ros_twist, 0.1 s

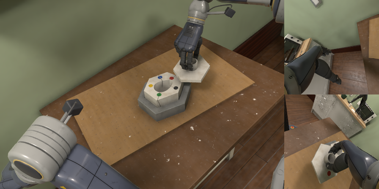R 334 -393 148, -1 0 -100, 28 96 0, 32, tips 15 22 124, 24 68 125, 6 69 126, -10 42 56, -22 42 51. L 523 173 265, 0 0 -100, -100 0 0, 96, tips 15 12 123, 21 -106 124, 4 -106 125, -13 -107 122, -28 -104 102. Base. Camera 184 305 755, 33 -61 -72, -93 -33 -14

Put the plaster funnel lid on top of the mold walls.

right_twist: {linear: {x: 0.164, y: 0.144, z: -0.005}, angular: {x: 0.00, y: 0.00, z: -1.26}}
right_gripper: {position: 0.017}
right_thumb: {thumb_x: 0.000, thumb_y: 0.000, thumb_z: 0.000}
right_index: {index_x: 0.000, index_y: 0.000, index_z: 0.000}
right_middle: {middle_x: 0.000, middle_y: 0.000, middle_z: 0.000}
right_ring: {ring_x: 0.000, ring_y: 0.000, ring_z: 0.000}
right_little: {little_x: 0.000, little_y: 0.000, little_z: 0.000}
left_twist: {linear: {x: 0.000, y: 0.000, z: 0.000}, angular: {x: 0.00, y: 0.00, z: 0.00}}
left_gripper: {position: 0.096}
left_thumb: {thumb_x: 0.000, thumb_y: 0.000, thumb_z: 0.000}
left_index: {index_x: 0.000, index_y: 0.000, index_z: 0.000}
left_middle: {middle_x: 0.000, middle_y: 0.000, middle_z: 0.000}
left_ring: {ring_x: 0.000, ring_y: 0.000, ring_z: 0.000}
left_little: {little_x: 0.000, little_y: 0.000, little_z: 0.000}
cmd_vel: {linear: {x: 0.000, y: 0.000}, angular: {z: 0.00}}
